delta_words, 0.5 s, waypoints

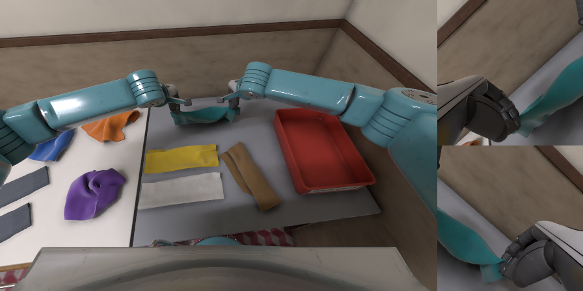R 52 441 456, -5 100 6, -12 -6 99, 1, tips 16 41 122, 21 56 124, 4 58 124. L -151 440 432, 4 100 7, 9 6 -99, 0, tips 16 -42 122, 20 -56 124, 4 -58 124. Base. Head 0 57. Camera 554, 0 84 54, 100 0 0

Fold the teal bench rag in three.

R right 5 down 14 near 39 tipnear 3 tipright 1 open 1t500503499i500498499m500501499 L right 5 down 14 near 39 tipnear 3 open 1t501498499i500503499m500500500 B501499500
